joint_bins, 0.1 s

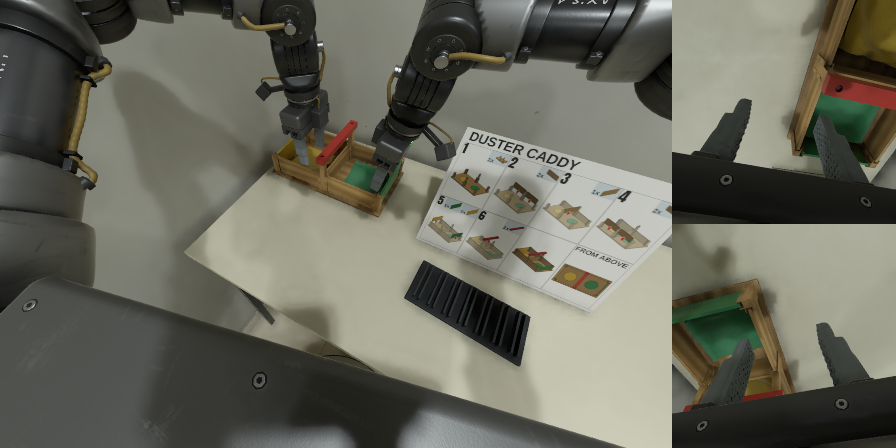R joints 110 2 -102 87 -70 18 103, 530 22 213, 6 15 -99, -96 26 -1, 60. L joints 115 23 -115 92 -71 23 53, 569 196 213, 1 -6 -100, 97 -25 3, 60. Torso joints 758. Head 15 55. Camera 119 19 593, 56 15 -82, 26 -97 0

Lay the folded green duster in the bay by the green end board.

129 128 128 129 128 128 129 139 129 128 127 128 128 129 128 139 128 128 128
